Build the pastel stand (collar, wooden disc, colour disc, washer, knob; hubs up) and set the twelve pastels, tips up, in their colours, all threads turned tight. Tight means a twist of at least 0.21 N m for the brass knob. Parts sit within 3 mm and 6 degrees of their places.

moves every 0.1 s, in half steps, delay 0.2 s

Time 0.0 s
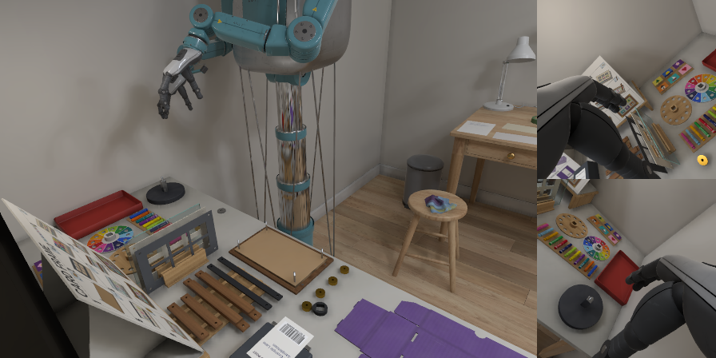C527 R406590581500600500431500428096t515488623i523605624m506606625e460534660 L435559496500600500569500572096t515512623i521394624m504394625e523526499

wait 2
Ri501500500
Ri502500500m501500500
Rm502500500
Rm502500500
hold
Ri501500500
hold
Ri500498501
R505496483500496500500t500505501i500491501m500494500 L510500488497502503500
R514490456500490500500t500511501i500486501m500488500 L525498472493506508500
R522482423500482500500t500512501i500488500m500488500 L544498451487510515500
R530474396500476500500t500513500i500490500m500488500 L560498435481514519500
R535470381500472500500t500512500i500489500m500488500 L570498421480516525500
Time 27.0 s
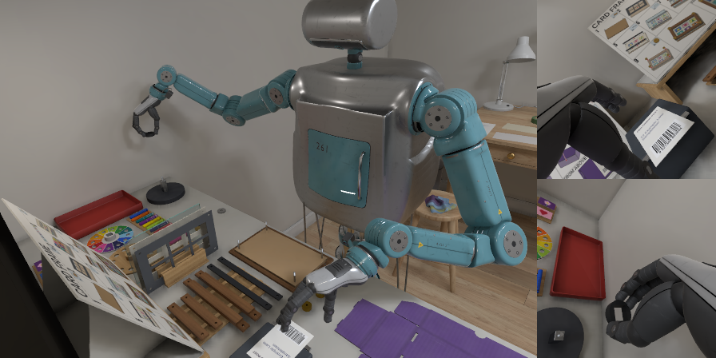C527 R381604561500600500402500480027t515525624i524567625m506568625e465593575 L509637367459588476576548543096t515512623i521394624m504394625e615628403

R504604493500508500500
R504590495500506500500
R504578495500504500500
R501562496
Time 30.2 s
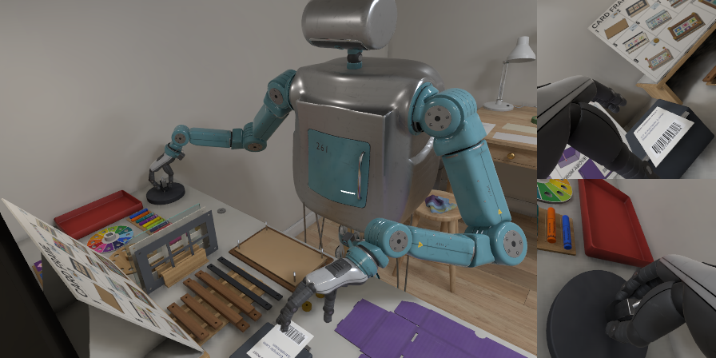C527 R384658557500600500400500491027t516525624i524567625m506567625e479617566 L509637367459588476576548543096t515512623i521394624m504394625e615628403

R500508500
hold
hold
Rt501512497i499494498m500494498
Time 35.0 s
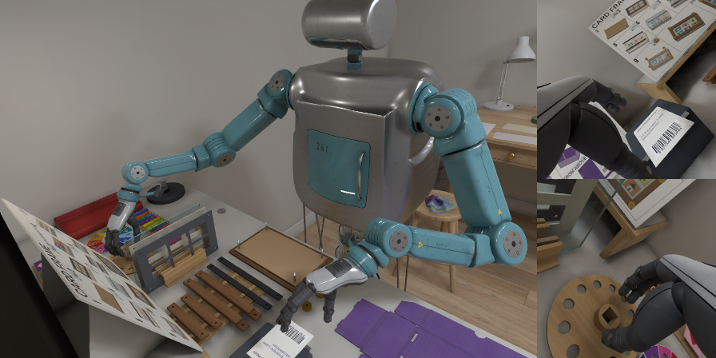C527 R383657460500600500452500412049t516515624i524579625m506579625e451610523 L509637367459588476576548543096t515512623i521394624m504394625e615628403

R500520500
R500516500
R500510500
hold
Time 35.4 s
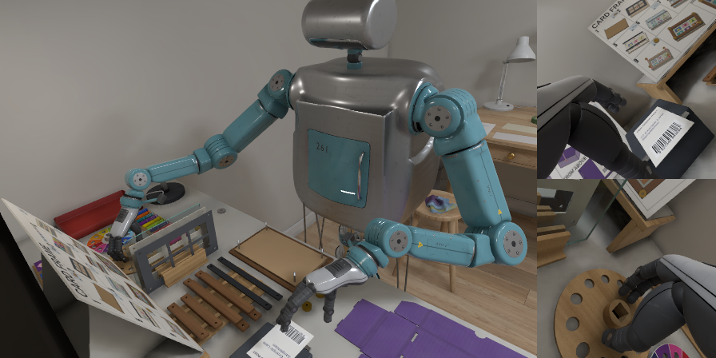C527 R384662460500600500452500412049t516515624i524579625m506579625e452611522 L509637367459588476576548543096t515512623i521394624m504394625e615628403

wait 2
Rt499505500i499495500m500496500
hold
Rt500505500m500496500
Rt500504500i500496500m500496500
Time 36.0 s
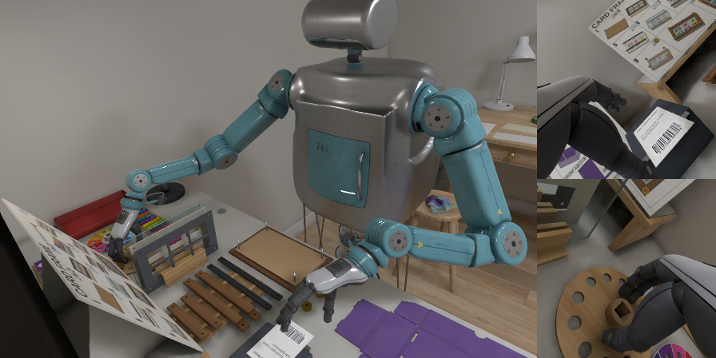C527 R384663460500600500452500412047t515515624i524578625m506578625e452611522 L509637367459588476576548543096t515512623i521394624m504394625e615628403

Rt500504500i500496500m500496500
Rt500504500i500496500m500496500
Rt500504500i500496500m500496500
Rt500504500i500496500m500496500
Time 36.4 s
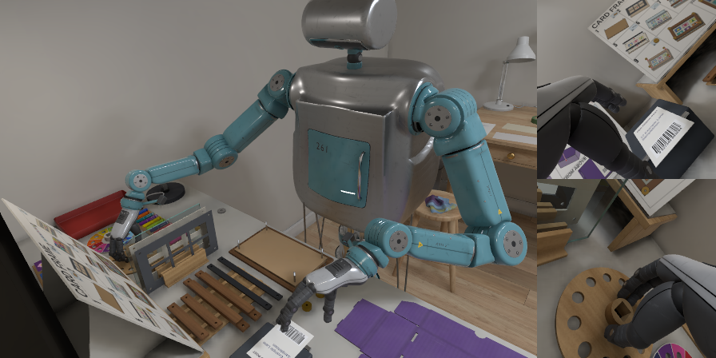C527 R384663460500600500452500412036t515521624i524572625m506572625e452611522 L509637367459588476576548543096t515512623i521394624m504394625e615628403

Rt500501500i500496500m500496500
Rt500505499i500499500m500499500
Rt501515496i499495499m500495498
Rt502525492i499491497m500491496
R500484500t502526492i499489497m500489496
R499458502i499487496m500487495
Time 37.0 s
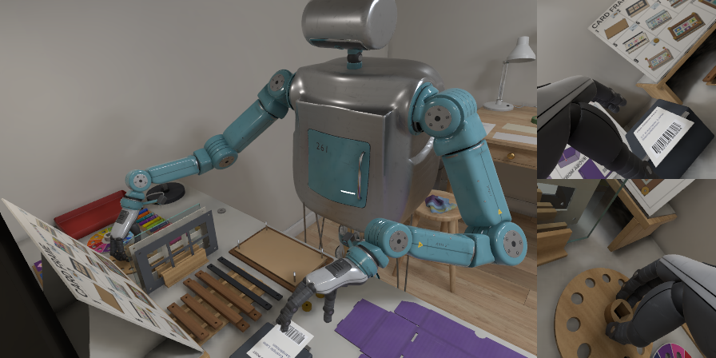C527 R384663460500600500452500412029t515525624i524568625m506569625e452611522 L509637367459588476576548543096t515512623i521394624m504394625e615628403

R498426512
R500402527
R499390544t503525492
R501386557500502500500
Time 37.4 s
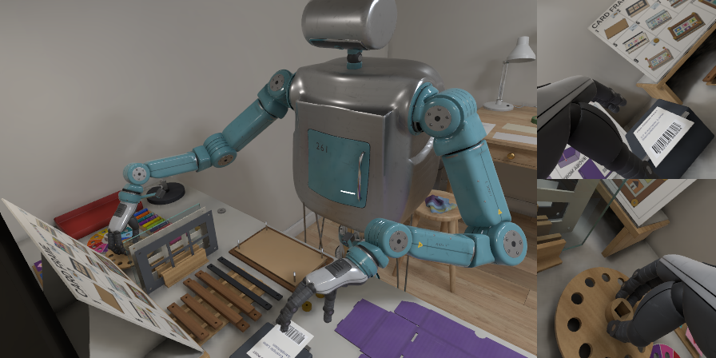C527 R384655461500600500452500412027t515526624i524568625m507569625e451610524 L509637367459588476576548543096t515512623i521394624m504394625e615628403

R501398578
R500422601
R499452619499502497500
R498478629
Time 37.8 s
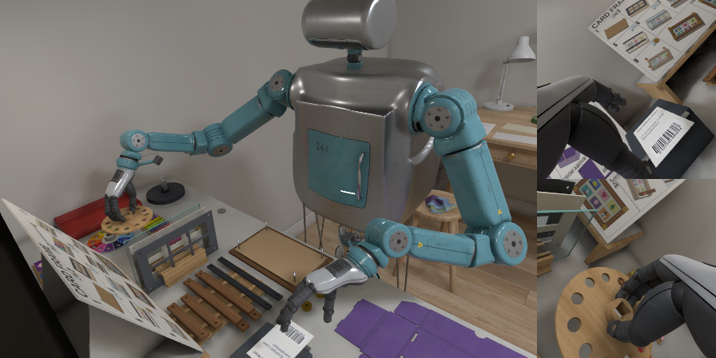C527 R384632473499600500451500413027t515526624i525568625m507569625e449604536 L509637367459588476576548543096t515512623i521394624m504394625e615628403

R499494634501502498500
R498498635502502501500e534492573
R498500635500504500500
R498500635
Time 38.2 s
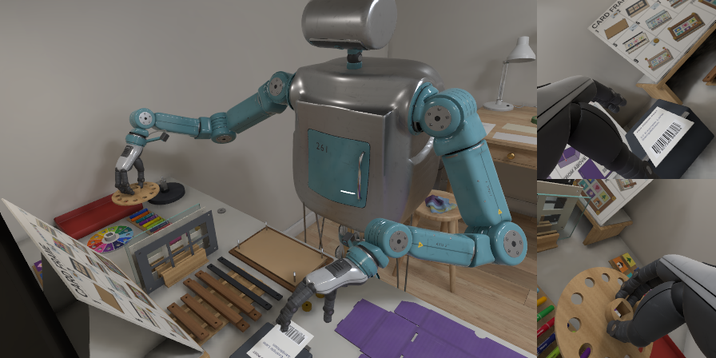C527 R384626499500600499450499413027t515526624i525568625m507568625e453600554 L509637367459588476576548543096t515512623i521394624m504394625e615628403

R499502634503502499500
R499506632503502499500
R500512621
R500520609500504500500
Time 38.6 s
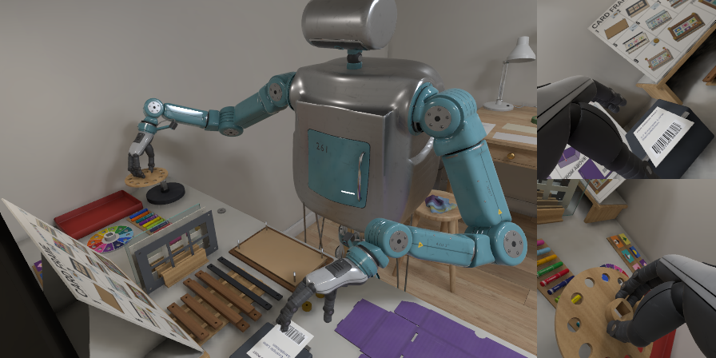C527 R384626527500600499449499414027t515526624i525568625m507568625e460599566 L509637367458588476576548543096t515512623i521394624m504394625e615628403

R499532592
R499546571503502499500
R500550546
R501546525t504525492
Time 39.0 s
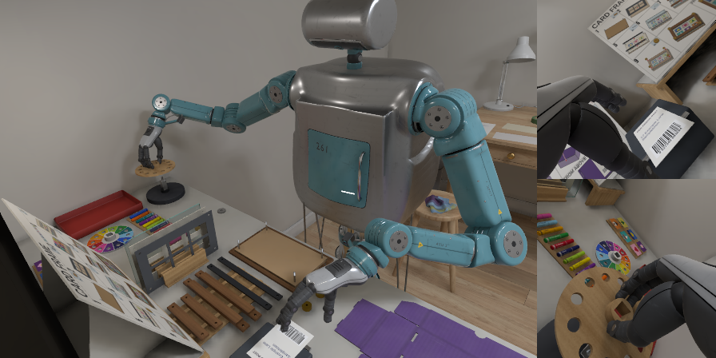C527 R384629550499600498447498415027t515526624i525568625m507568625e463598570 L509637367459588476576548543096t515512623i521394624m504394625e615628403

R501534511
R499516502
hold
R500500500
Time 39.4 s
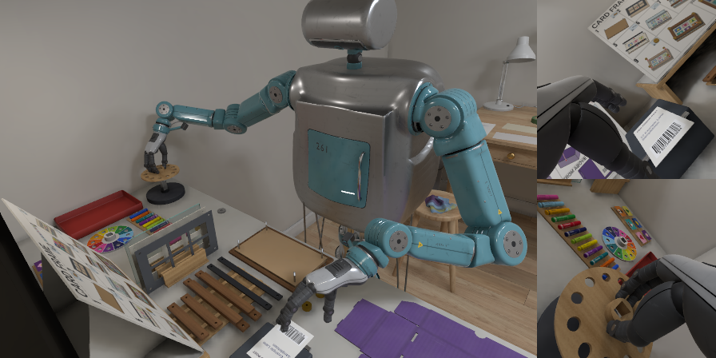C527 R384638557500600499447499415027t516526624i525568625m507568625e463599570 L509637367459588476576548543096t515512623i521394624m504394625e615628403

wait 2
R500506500502502501500
R502512501
R502520501
R500524500
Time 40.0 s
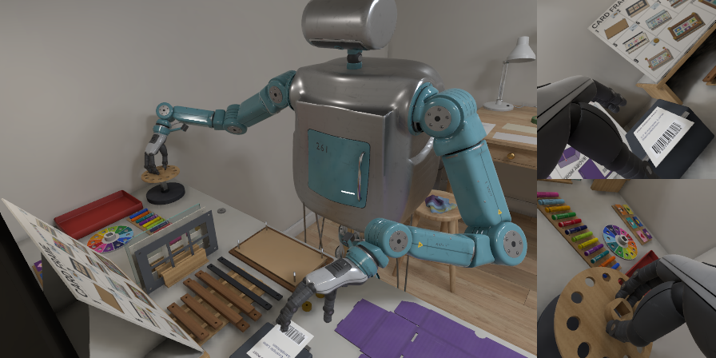C527 R384639557500600500446500416027t516526624i525568625m507568625e464599570 L509637367459588476576548543096t515512623i521394624m504394625e615628403

R500522500
R500516500
R500512500
R500512500
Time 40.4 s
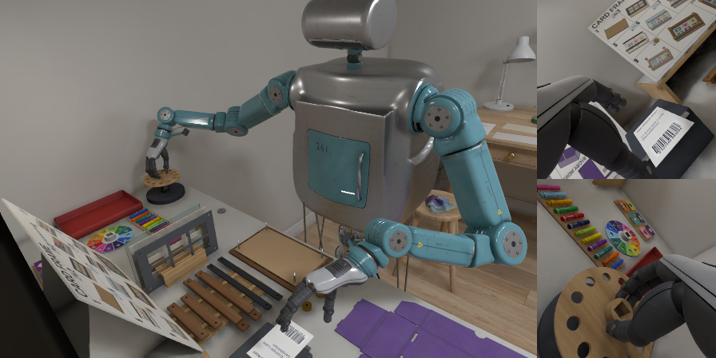C527 R384644557500600501446500416027t516526624i525568625m507568625e464601569 L509637367459588476576548543096t515512623i521394624m504394625e615628403

R500512500
R500510500
R500506500
hold
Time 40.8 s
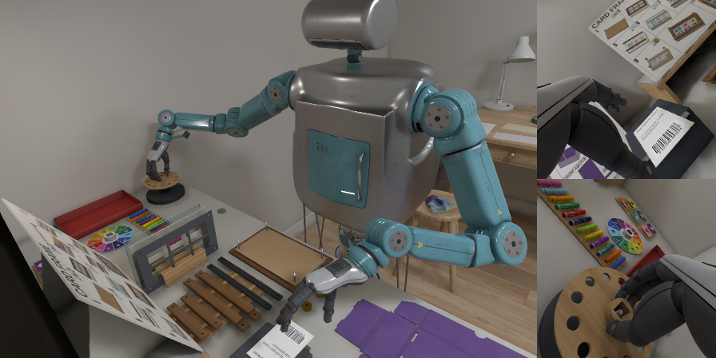C527 R384647557500600501446500416027t516526624i525568625m507568625e464602569 L509637367459588476576548543096t515512623i521394624m504394625e615628403

hold
hold
R500512500
R500524500
R500528500
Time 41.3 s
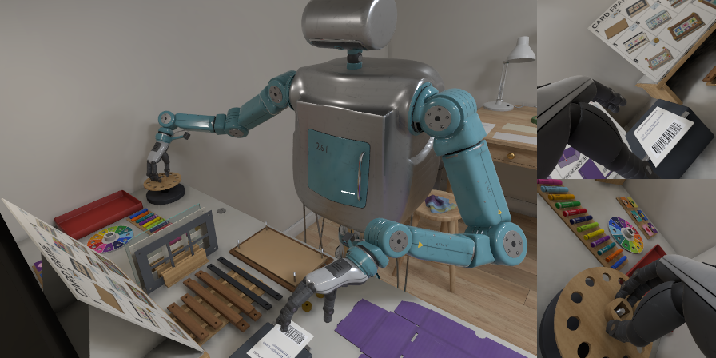C527 R384647557500600501446500416027t516526624i525568625m507568625e464602568 L509637367459588476576548543096t515512623i521394624m504394625e615628403

R500524500500502500500
R500520500
R500518500
R500514500
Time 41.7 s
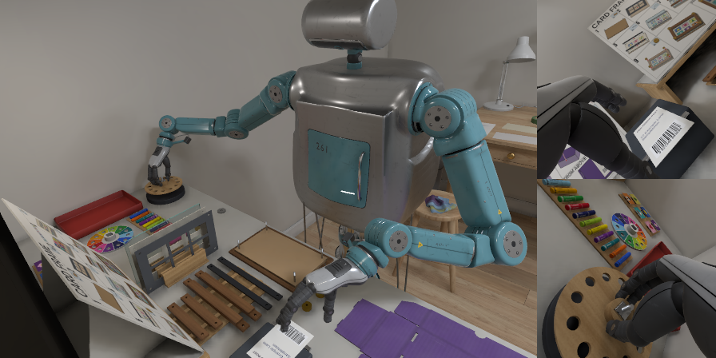C527 R384652557500600501446500416027t516526624i525568625m507568625e464603567 L509637367459588476576548543096t515512623i521394624m504394625e615628403

R500512500
hold
hold
hold
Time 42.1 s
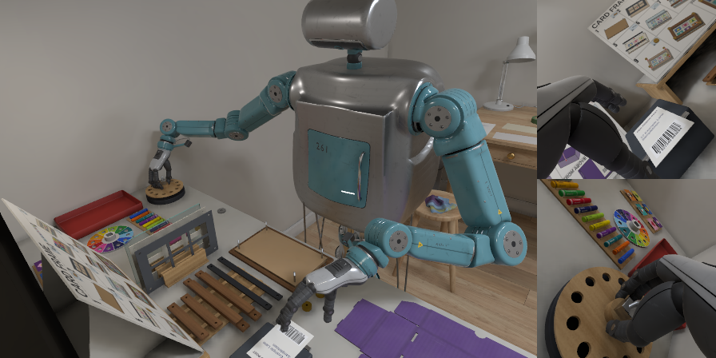C527 R384656557500600501445500416027t516526624i525568625m507568625e464604566 L509637367459588476576548543096t515512623i521394624m504394625e615628403

Rt501513497i499493499m499494498
Rt500499500i500499500m500499500
Ri500501500m500501500
Rt500499500i500502500m500502500
R500502500t500499500i500502500m500502500
Rt500498500i500503500m500503500
Rt500491500i500508500m500508500
Rt499491500i499508500
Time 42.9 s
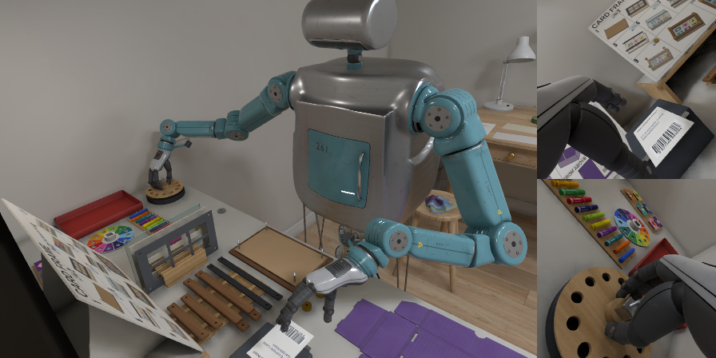C527 R384656557500600501445500416032t516523624i525570625m507571625e464604566 L509637367459588476576548543096t515512623i521394624m504394625e615628403

Rm500506500
Rt499498500
hold
hold
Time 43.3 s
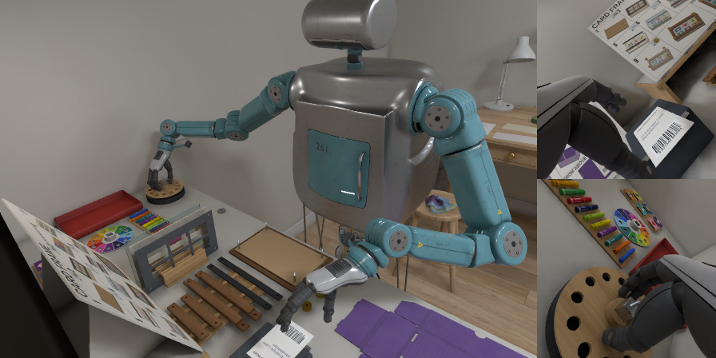C527 R384656557500600501445500416049t515514624i524578625m507579625e464604566 L509637367459588476576548543096t515512623i521394624m504394625e615628403

R500484500
R500456500
R497424495
R495398488500504500500
R491382476500508500500
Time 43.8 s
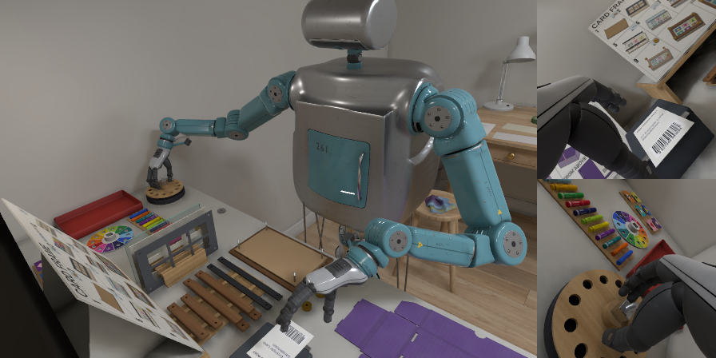C527 R384652557500600501445500416049t515515624i524578625m507579625e464603567 L509637367459588476576548543096t515512623i521394624m504394625e615628403

R484376464500510500500
R476388442500516500500
R467410419500524500500
R457442397498532499500
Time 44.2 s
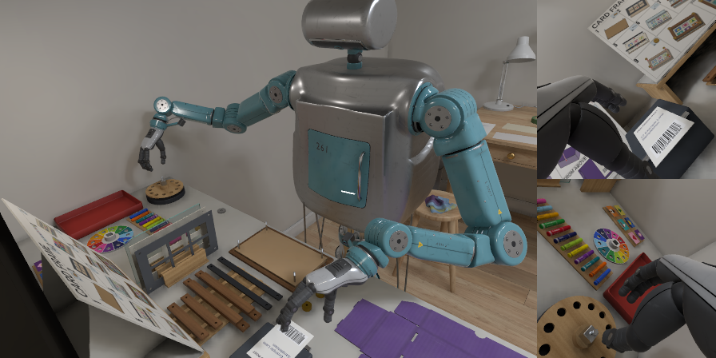C527 R382629552499600501441500419049t515515624i524578625m507579625e463597570 L509637367459588476576548543096t515512623i521394624m504394625e615628403

R451472382498536499500
R448492375498538499500
R447500375497538501500
R447508375497538501500
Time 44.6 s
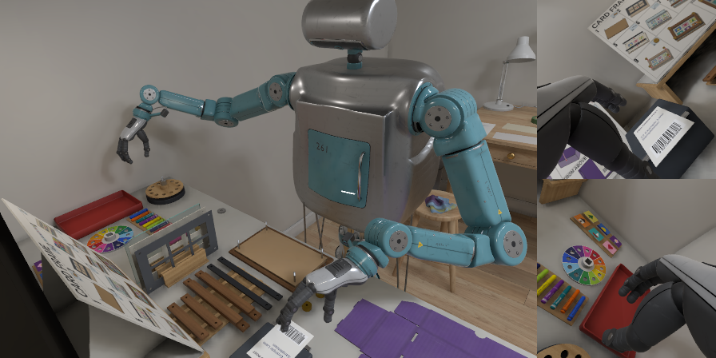C527 R374615532501600501426501433049t515515624i524578625m507579625e455590566 L509637367459588476576548543096t515512623i521394624m504394625e615628403

R447520375497538501500
R452542385499534502500
R462574407499526504500
R473598431499518502500
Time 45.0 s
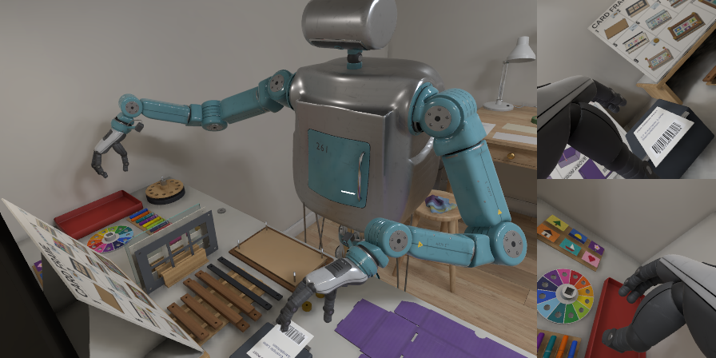C527 R363617507501600500410501456049t515515624i524578625m507579625e445589549 L509637367459588476576548543096t515512623i521394624m504394625e615628403

R483608455499512502500
R490600472499508502500
R495590482
R496572486500502500500
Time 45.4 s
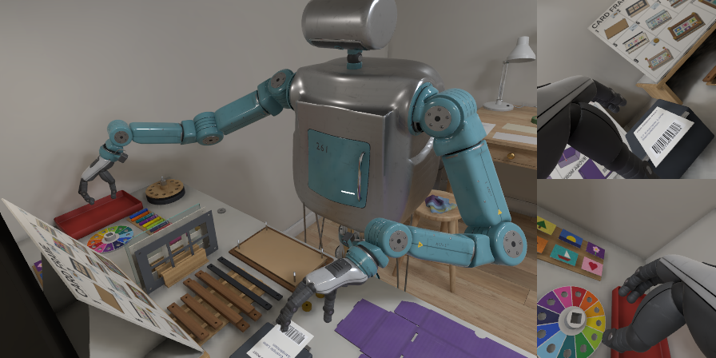C527 R356634492500600500405500470049t515515624i524579625m507579625e443595533 L509637367459588476576548543096t515512623i521394624m504394625e615628403

R496556492
R499536496
R501518498
hold
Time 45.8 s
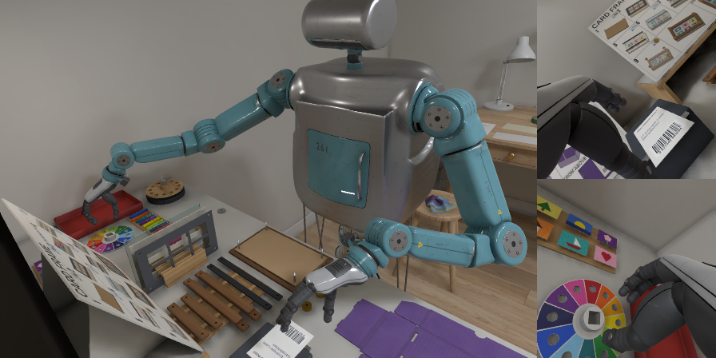C527 R355649489500600500404500472049t515515624i524579625m507579625e444598526 L509637367459588476576548543096t515512623i521394624m504394625e615628403

hold
R500500500
R500502500
R502514494
R504528487
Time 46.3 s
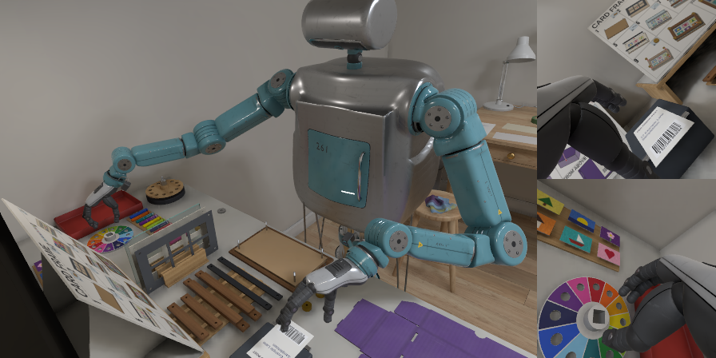C527 R355652489500600500404500472049t515515624i524579625m507579625e444599526 L509637367459588476576548543096t515512623i521394624m504394625e615628403

R504534487
R505534491
R503530497
R501528498
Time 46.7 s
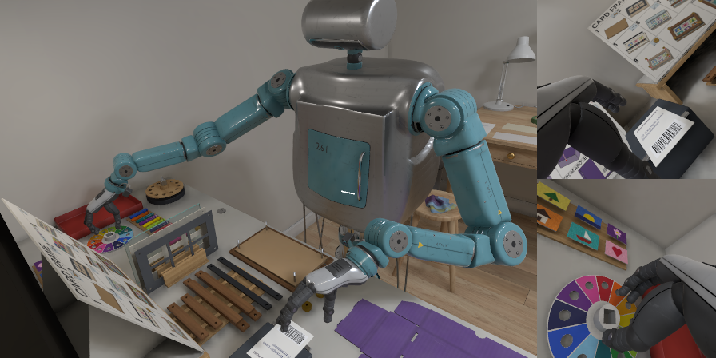C527 R356657487500600500404500472049t515515624i524579625m507579625e444600523 L509637367459588476576548543096t515512623i521394624m504394625e615628403

R500522500
R500516500
R500508500
hold
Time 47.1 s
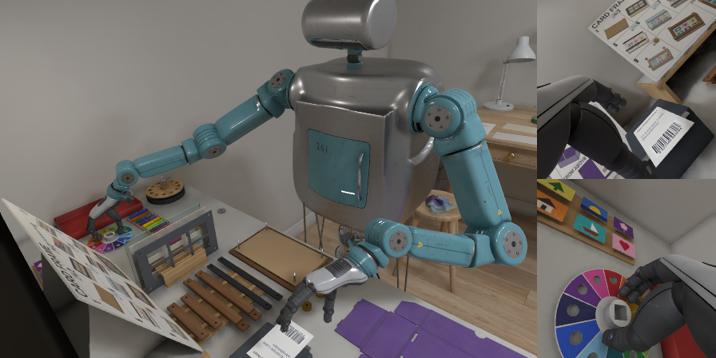C527 R356663486500600500404500472049t515515624i524579625m507579625e445600520 L509637367459588476576548543096t515512623i521394624m504394625e615628403

hold
Rt500504500i500497500m500498500
Rt500506500i500495500m500495500
hold
Rt500505500i500495500m500495500
Rt500504500i500495500m500495500
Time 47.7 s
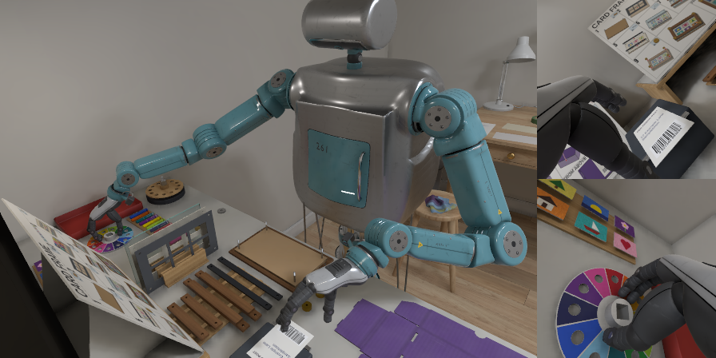C527 R356663486500600500404500472044t515518625i524576625m507577625e445600520 L509637367459588476576548543096t515512623i521394624m504394625e615628403

Rt500504500i500495500m500495500
Rt500504500i500495500m500495500
Rt500505500i500495500m500495500
Rt500501500i500499500m499500500
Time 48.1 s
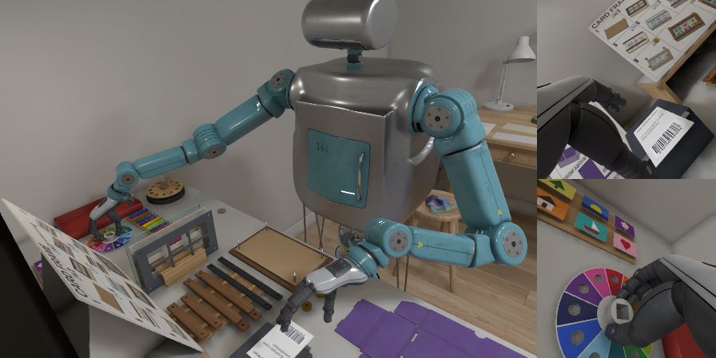C527 R356663486500600500404500472032t515523625i524570625m507571625e445600520 L509637367459588476576548543096t515512623i521394624m504394625e615628403

Rt501511498i499496499m499496499
Rt502521494i499492498m499492497
Rt502527491i498488496m500488495
R500496500t502525491
R500474500t502526492i498485496m500487496
R501444504
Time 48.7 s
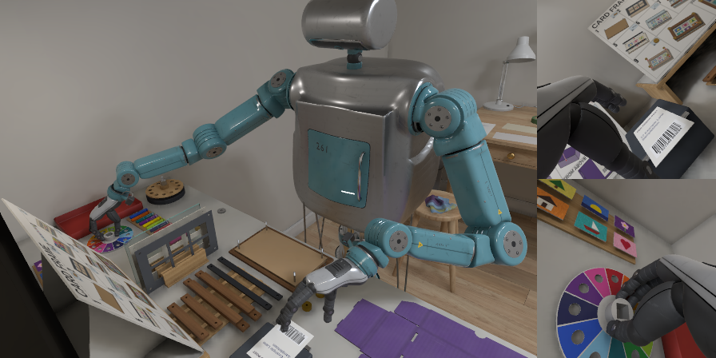C527 R356663486500600500404500472027t515526624i524568625m506568625e445600520 L509637367459588476576548543096t515512623i521394624m504394625e615628403

R506414514
R511396526500502500500t502526491i498486496m500487495
R514386538
R519386548
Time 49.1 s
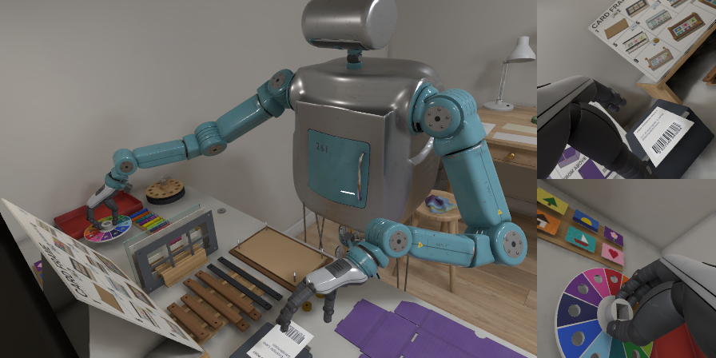C527 R357650488500600500404500472026t515526624i524567625m506568625e445601526 L509637367459588476576548543096t515512623i521394624m504394625e615628403

R528406571500502500500
R537432597
R542464614501502498500
R546486617499504497500
